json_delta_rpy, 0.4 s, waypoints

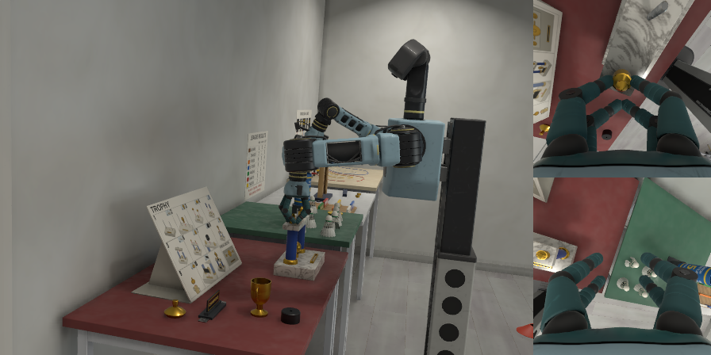R 455 -345 364, 41 -11 -91, 33 -91 25, 48, tips 19 -32 131, 19 32 131, -19 33 131, -19 -33 131. L 402 -3 194, 1 0 -100, -92 -40 -1, 18, tips 18 16 130, 19 -18 131, -19 -6 127, -19 5 127. Base. Camera 57 1757 587, 25 -96 -14, -96 -26 6

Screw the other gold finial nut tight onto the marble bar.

{"right": {"position": {"x": 0.2, "y": -0.7, "z": -0.3}, "rotation": {"roll": 0.0, "pitch": 0.1, "yaw": 0.0}, "grip": 0.44, "thumb": {"thumb_x": 0.0, "thumb_y": -0.2, "thumb_z": 0.0}, "index": {"index_x": 0.0, "index_y": 0.3, "index_z": 0.0}, "middle": {"middle_x": 0.0, "middle_y": -0.3, "middle_z": 0.0}, "ring": {"ring_x": 0.0, "ring_y": 0.3, "ring_z": 0.0}}, "left": {"position": {"x": 18.4, "y": -2.7, "z": -0.4}, "rotation": {"roll": 0.2, "pitch": 0.5, "yaw": -59.3}, "grip": 0.02, "thumb": {"thumb_x": 0.0, "thumb_y": -14.0, "thumb_z": -5.0}, "index": {"index_x": 0.0, "index_y": 26.5, "index_z": -12.3}, "middle": {"middle_x": 0.0, "middle_y": 11.0, "middle_z": -6.0}, "ring": {"ring_x": 0.0, "ring_y": -11.6, "ring_z": -6.7}}, "base": {"forward": -0.2, "left": -0.2, "turn_left": 0.0}}
